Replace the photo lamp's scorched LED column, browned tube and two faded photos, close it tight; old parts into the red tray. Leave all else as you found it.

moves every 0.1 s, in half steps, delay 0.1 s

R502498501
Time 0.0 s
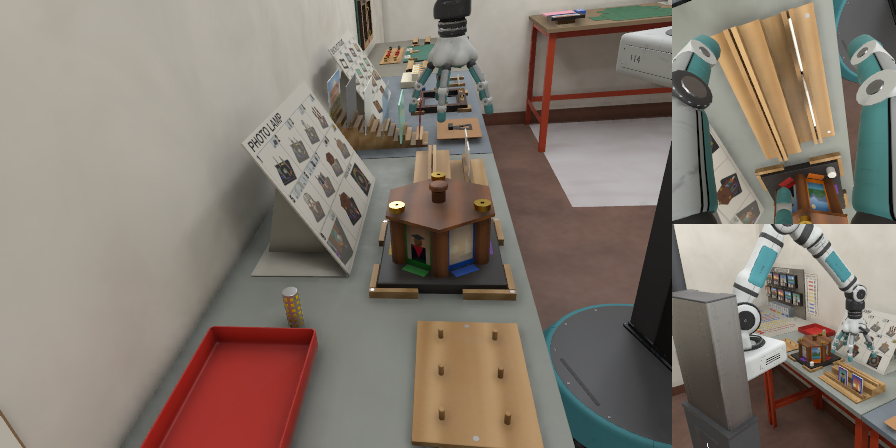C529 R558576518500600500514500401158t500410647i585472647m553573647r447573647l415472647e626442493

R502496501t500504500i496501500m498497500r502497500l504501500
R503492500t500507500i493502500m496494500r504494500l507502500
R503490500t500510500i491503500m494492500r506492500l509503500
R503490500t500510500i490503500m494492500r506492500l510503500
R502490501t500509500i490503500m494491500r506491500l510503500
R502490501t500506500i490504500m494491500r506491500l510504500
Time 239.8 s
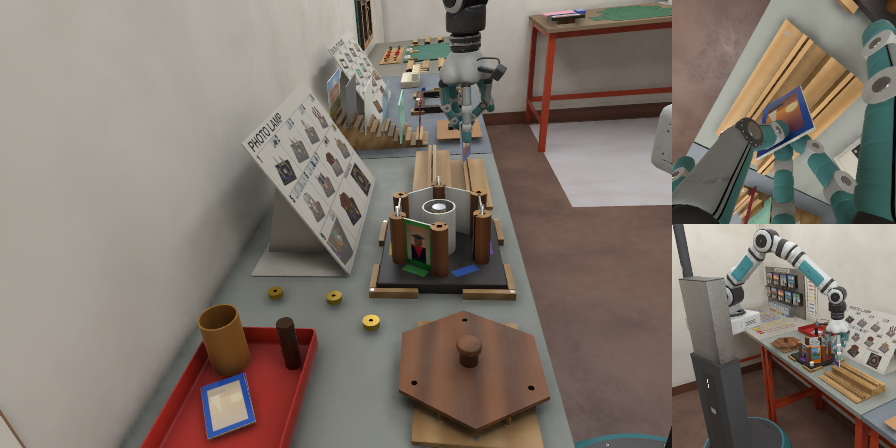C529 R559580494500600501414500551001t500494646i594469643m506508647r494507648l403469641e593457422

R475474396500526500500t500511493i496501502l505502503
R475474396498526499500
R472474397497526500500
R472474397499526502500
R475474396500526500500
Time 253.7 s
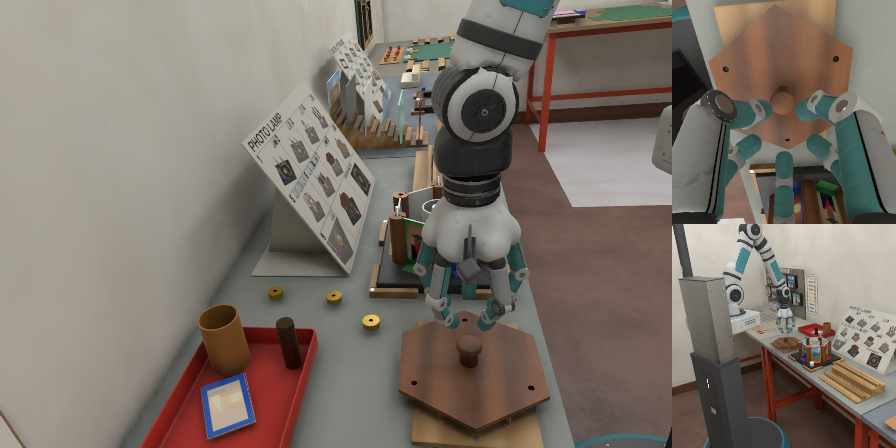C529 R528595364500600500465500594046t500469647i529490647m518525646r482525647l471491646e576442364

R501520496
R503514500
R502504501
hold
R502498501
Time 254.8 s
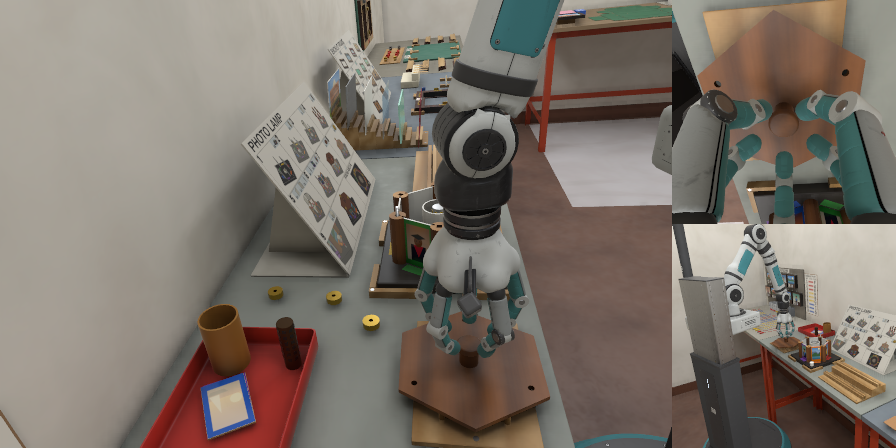C529 R528604362500600500465500594046t500469647i529490647m518525646r482525647l471491646e567447363

R502528501t500508500i493502500m496494500r504494500l507502500
R502514501t500510500i490503500m494492500r506492500l510503500
Rt500511500i489504500m493490500r507491500l511503500
Rt500511500i488504500m493490500r507490500l512504500
Rt500506500i495502500m497496500r503495500l505502500
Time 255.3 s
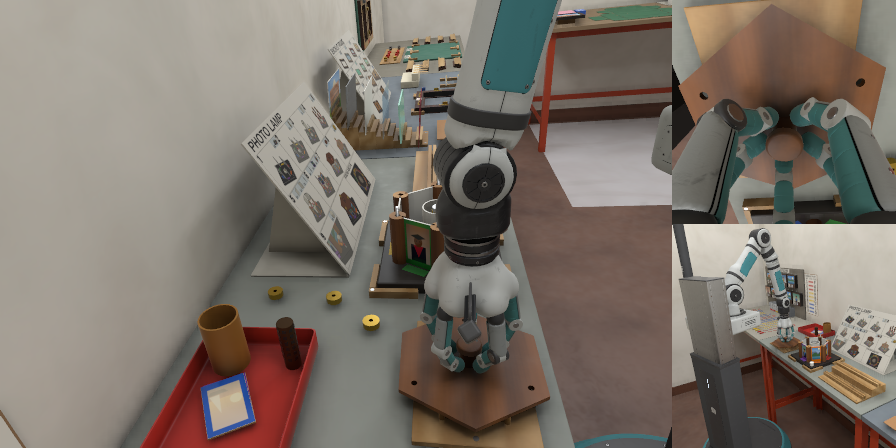C529 R528611362500600500465500594027t500480647i521493647m513518647r487518647l479493647e562452363

Rt500500499i499500499m500500499r501499499l503501499
Rt500507495i491503494m495492494r506492494l508503495
Rt500514492i483506489m489485489r511485489l516505490
Rt500519489i476508484m485479485r515479484l522507485
Rt500518490i477508485
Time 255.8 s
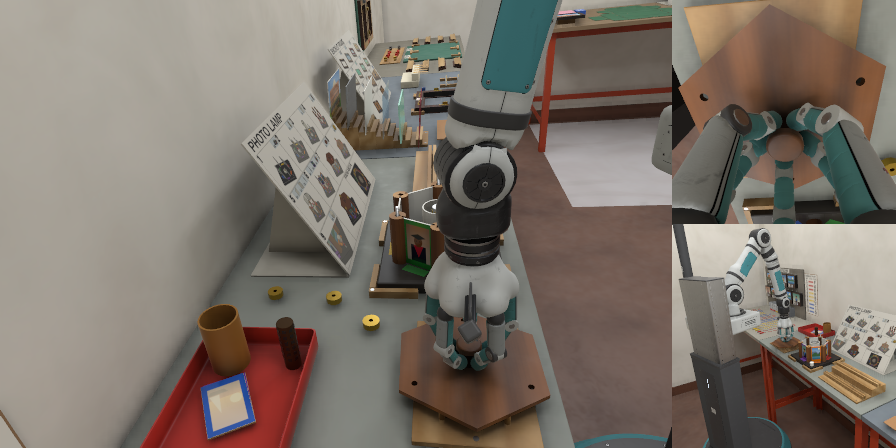C529 R528611362500600500465500594019t500483647i517494647m511515646r490514647l484495647e562452363

Rr514480485
Ri478507486m486481486
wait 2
R500474503
R501448506
R504424515
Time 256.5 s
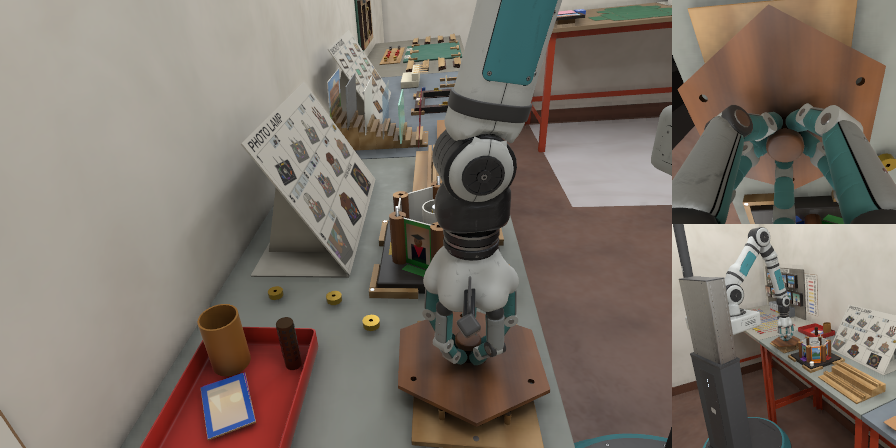C529 R528607362500600500465500594018t500484646i516495646m510514646r490514647l484495646e563451363

R504412528
R504416545
R506432562501502498500
R506450582
R507464598
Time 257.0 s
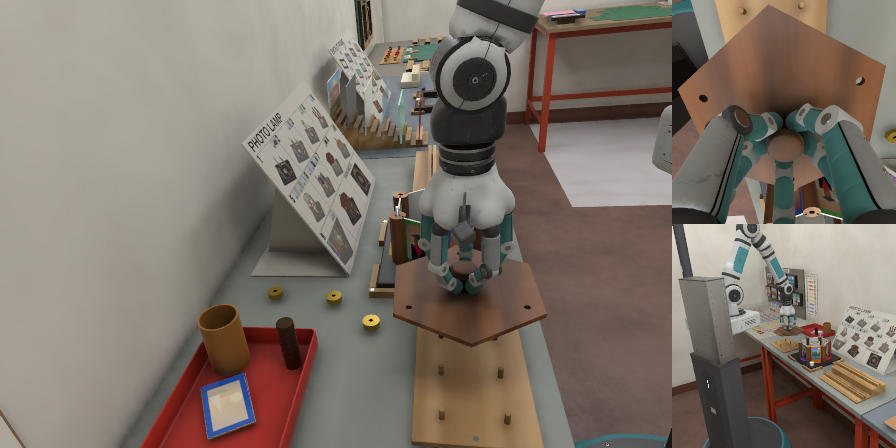C529 R529587374500600500465500594018t500484646i516495646m510514646r490514647l484495646e582439368

R508476606
R509484609
R508486610
R509486612
R508484613
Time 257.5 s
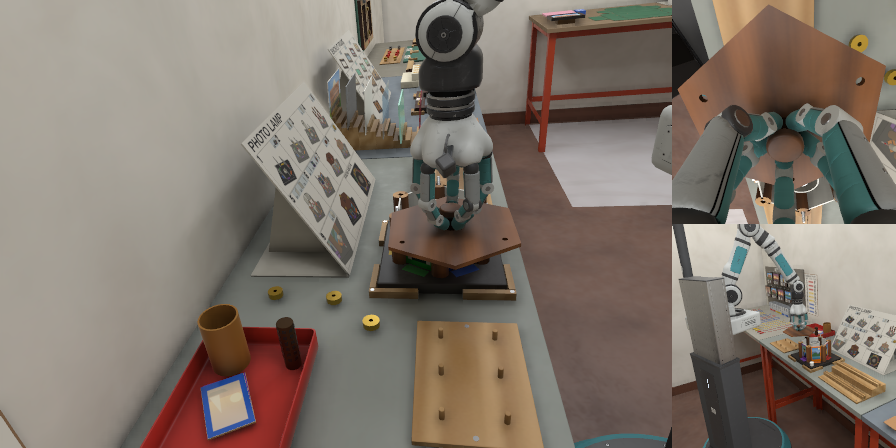C529 R531582403500600500466500594018t500484646i516495646m510514646r490514647l484495646e587438377

R509486612
R508490606
R507494598502502501500
R505506571
R503516542
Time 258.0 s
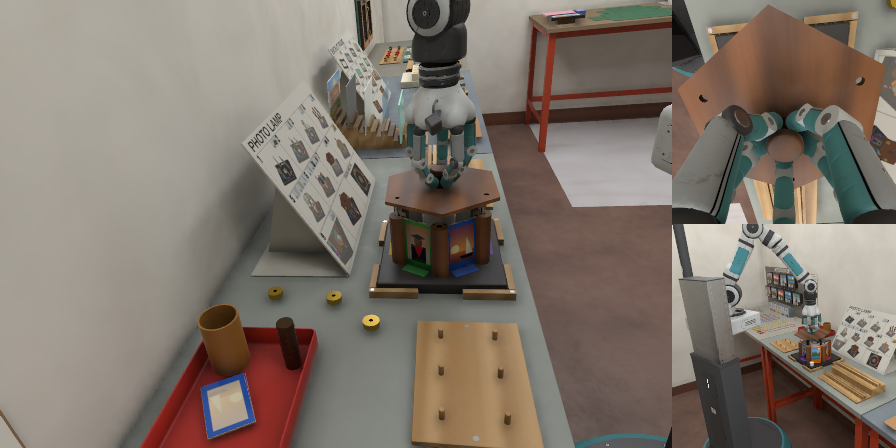C529 R533579431499600500467500594018t500484646i516495646m510514646r490514647l484495646e587440388

R502512517
hold
R501498498
hold
R501500498
R501510498500502500500
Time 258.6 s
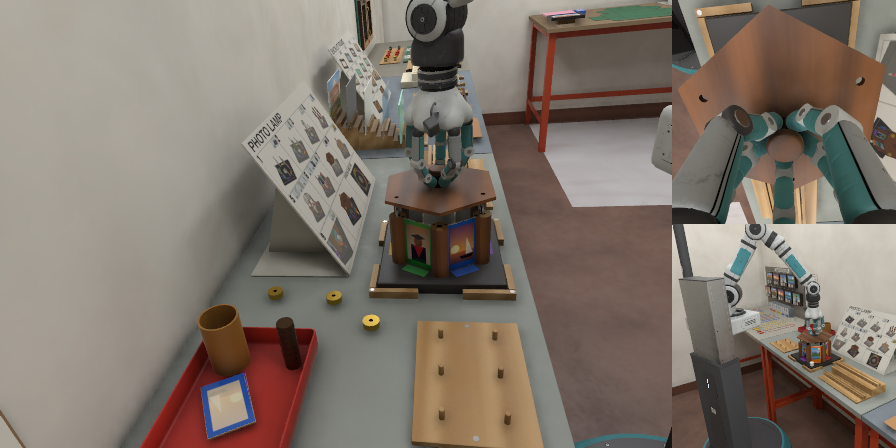C529 R533581434500600500466500594018t500484646i516495646m510514646r490514647l484495646e585442392

R502518497501504498500
R501520498
R501520498
R503518500
R503516500
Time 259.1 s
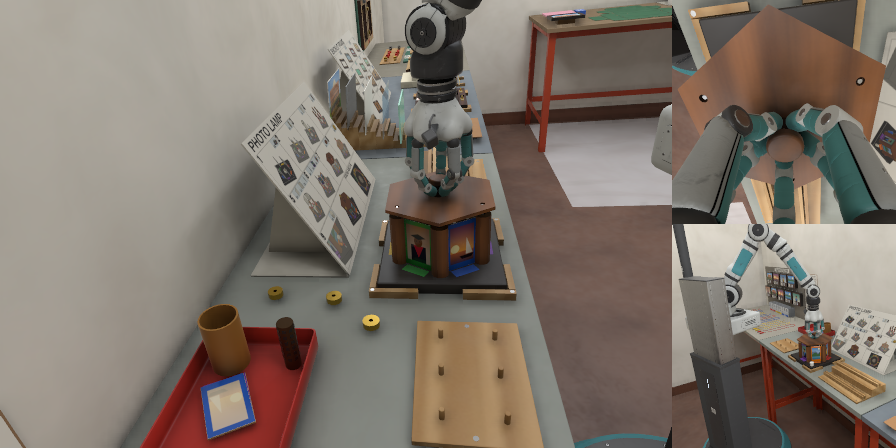C529 R533586434500600501468500595018t500484646i516495646m510514646r490514647l484495646e583444394

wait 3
R501500498t500513493i483506490m489485490r512484489l516504490
Rt500504498i494502497m496495497r504494497l506501497
Rt500499500i501500500m500501500r500501500l499500500
hold
Rt500499500m500501500r500501500
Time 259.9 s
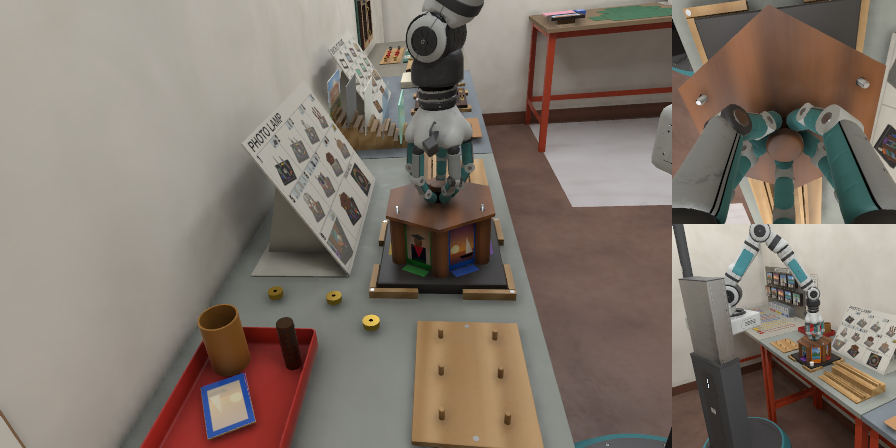C529 R533588434500600501468499595022t500482647i518494647m511516647r489516647l483495647e581445395

Ri501500500m501500500l500500499
Rt500497499i503499499m502502499r498502499l498499499
Rt500492499i507498499m504505499r496505499l493497499
Rt500490500i509497500m506508499r493508499l489496500
Rt500490500i509497501m506508500r494508500
Rm503504501r496505500l494498501
hold
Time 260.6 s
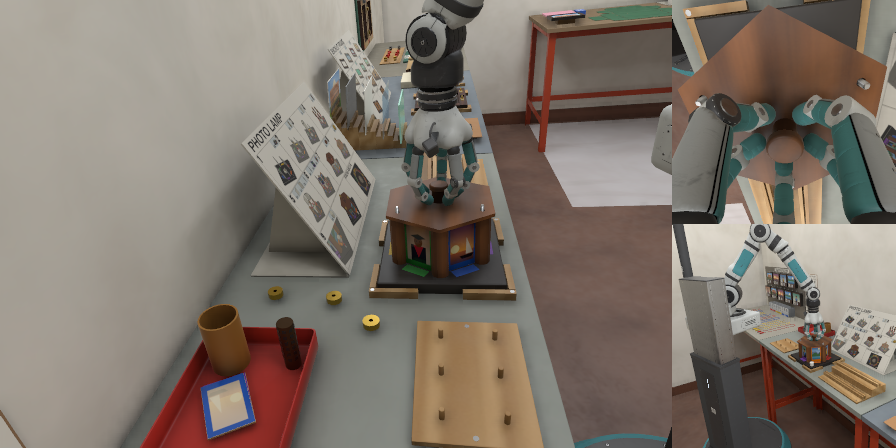C529 R533589434500600501468499595040t500472646i526492646m517523646r483523646l474491646e581445395

hold
hold
R502478501
R500456500
R494440495499490502500
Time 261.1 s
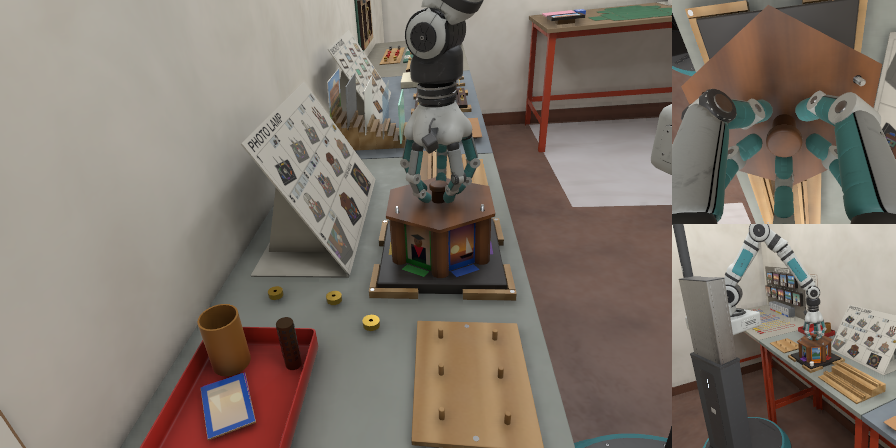C529 R533586434500600501468499595045t500469646i529491647m518524647r482525646l472491646e582444394

R486438489500476500500t500501500i498500499m499498499r501499500l501500500
R464458481500458500500t500502500i499500499m499499499
R444486471500440500500t500504499i493502498m496494498r504495498l506502498
R427512463500432500500t500500501i499500500m500499500r500499500l501500500
R420530460500430500500t500500501m500501500
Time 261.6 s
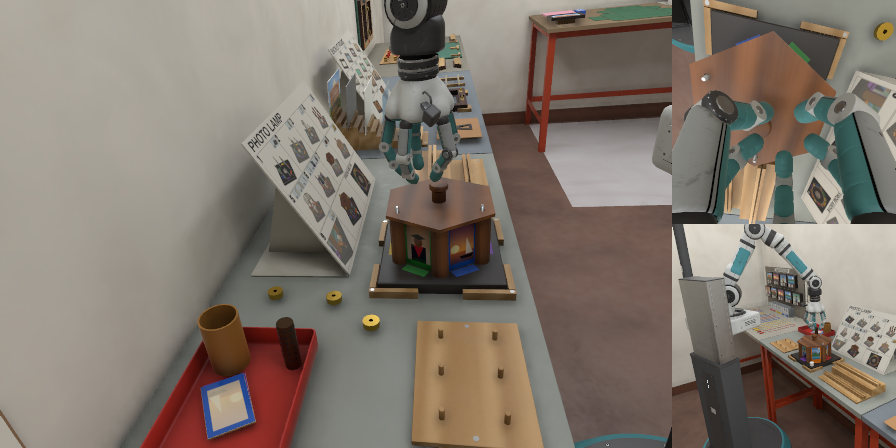C529 R523576429500600501436499577039t500472646i526492646m516521646r484522646l474492646e585441389

R417538458500428500500t500505498i494502497m496495497r504494497l507502497
R418538456500430500500t500501500i500500501m500500501r500500501l500500501
R419538457500430500500t500503499i498501499m499498499r502498499l502501499
R421540459499430502500t500507498i492503497m495493497r505494497l508503497
R423542460499430502500t500501500i500500501m500500501r501500500l500501500
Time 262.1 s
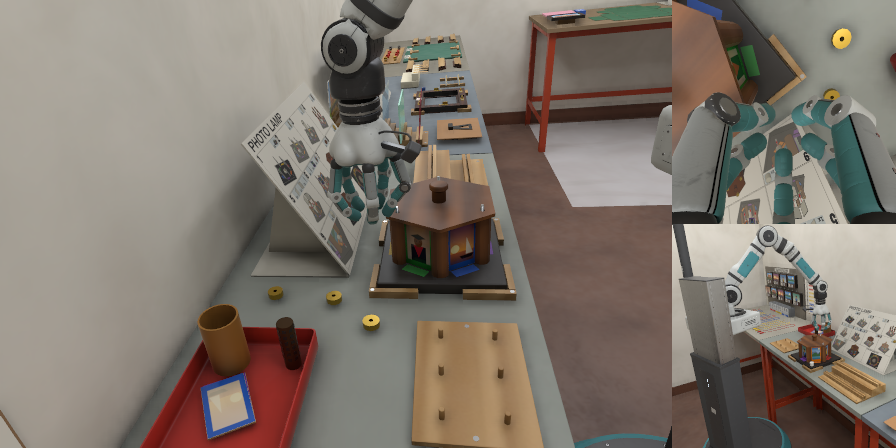C529 R500587418501600501402500520035t500474646i524492645m515520645r485520645l477492645e568451388

R427548463499430502500t500498501i503499502m502503502r498503502l496499502
R441558471500430500500t500495502
R458564479500432500500r498503502
R478554489499446502500
R494538495499462502500
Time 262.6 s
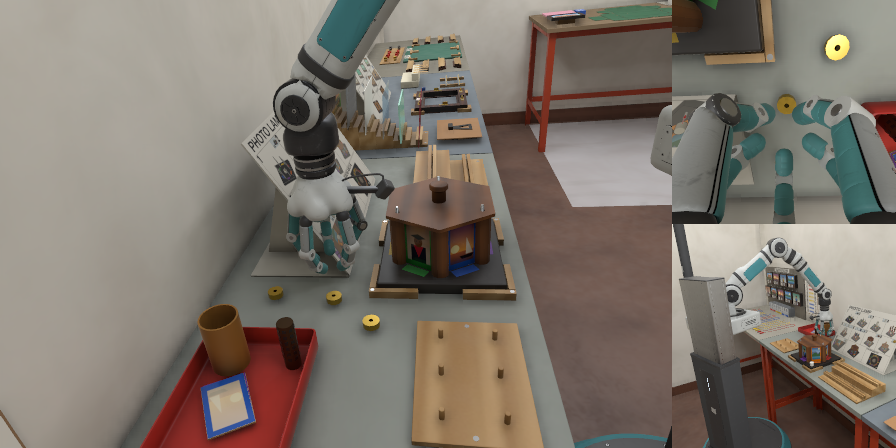C529 R484602410501600500410501457037t500473646i525492646m515521646r484522647l474492646e552466387

R501518498499480502500
hold
hold
hold
R502516501
R502534501
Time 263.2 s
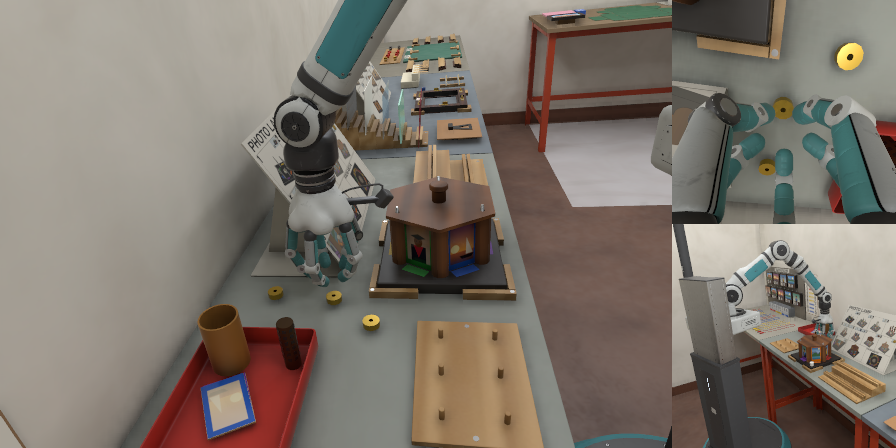C529 R483606410500600500416500446038t500473647i525492646m516521646r484522647l474492647e550469388

R502548501
R502552501t500502500i499500500m499499500r501498500l502500500
R503542502t500505500i495502500m497496500r503495500l505501500
R503526500t500508500i492503500m495493500r505493500l508502500
R503512500t500510500i490503500m494491500r506491500l510503500
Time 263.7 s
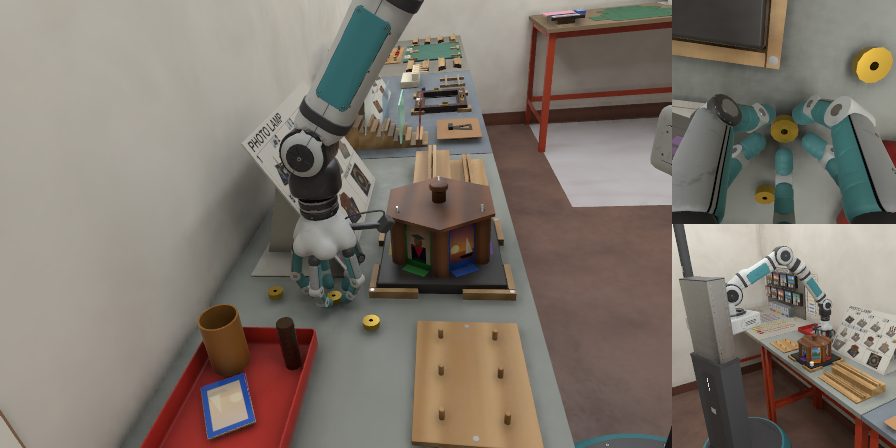C529 R483618410501600500416500446035t500475647i524492647m515521646r485521647l476492647e545477389

R503502500502500501500t500505500i495502500m497496500r504495500l505502500
Rt500500499i497501500m500500499r504495500
Rt500505497i493502496m495493496r504494496l507503496
R503498500t500511494i486504492m491487492r508488491l514505492
R504480501500494500500t500515493i481506488m488483489r511484488l519506489
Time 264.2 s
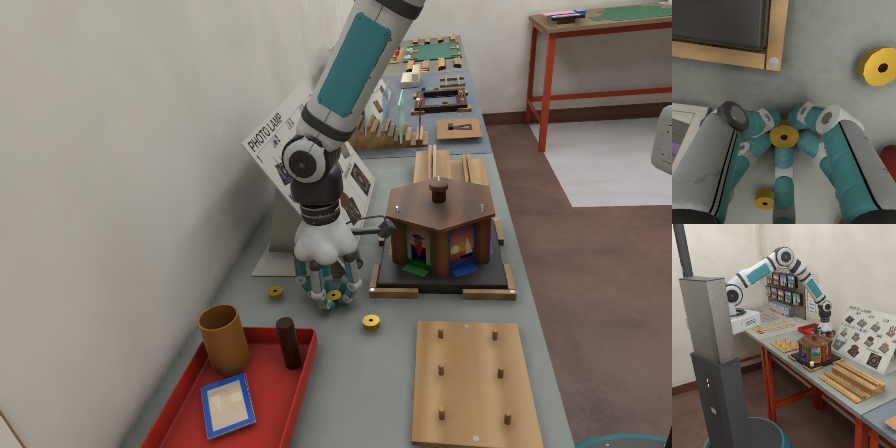C529 R483619410500600500416500446023t500480647i518494648m512516647r489515648l482494647e545478389

R506454502500484500500l518506489
R515432506500460500500t500513493
R526422515500436500500r511485489
R540422523500422500500l516507490
R551430528500414500500
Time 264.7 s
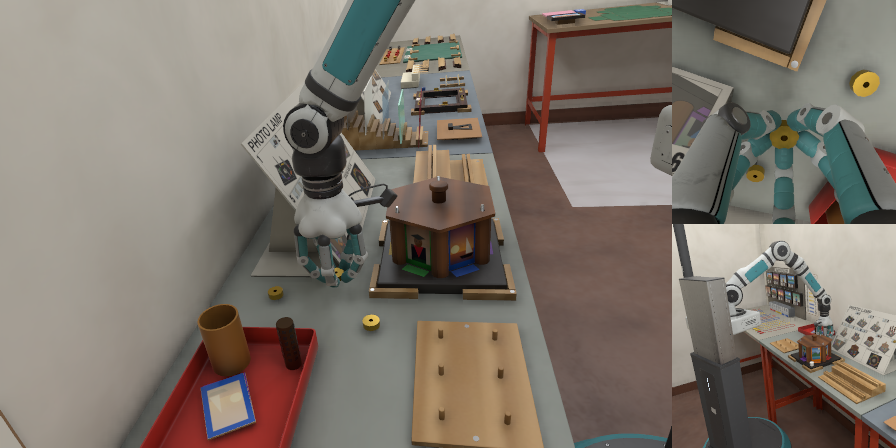C529 R486607412500600500435500424020t500482646i517495646m511515647r490514647l483494646e551468389

R556436532500412500500
R558440533500412497500
R559440534501414498500
R559440534500414500500
R558442533500412500500
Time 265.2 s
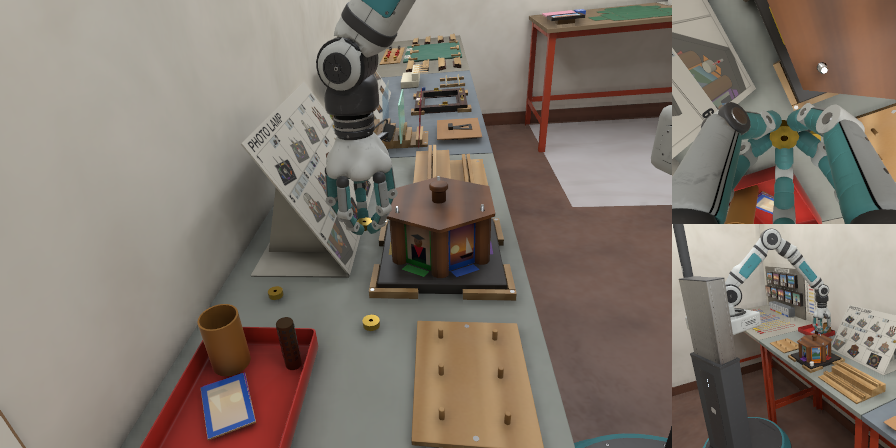C529 R501589420500600500510500401020t500482646i517495646m511515647r490514647l483494646e566453390

R555446531501416498500
R545458523501432498500
R531470515500452500500
R516484509500474500500
hold
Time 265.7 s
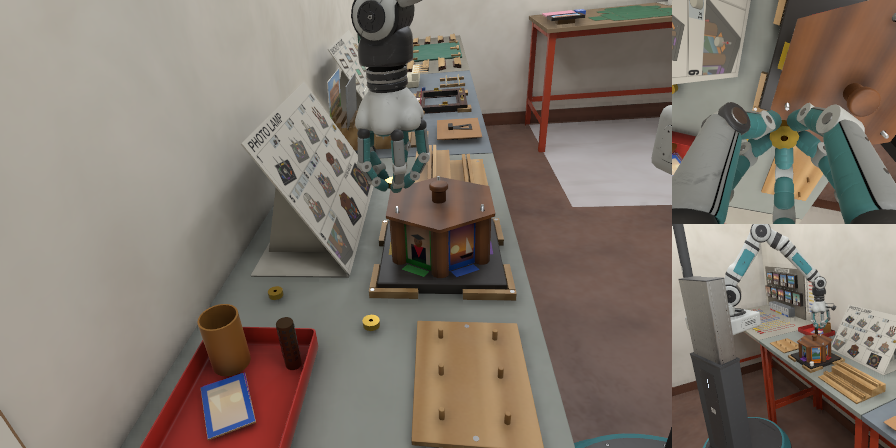C529 R514577427499600500570501429020t500482646i517495646m511515647r490514647l483494646e578445389

hold
R501498498
hold
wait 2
R504498498
hold
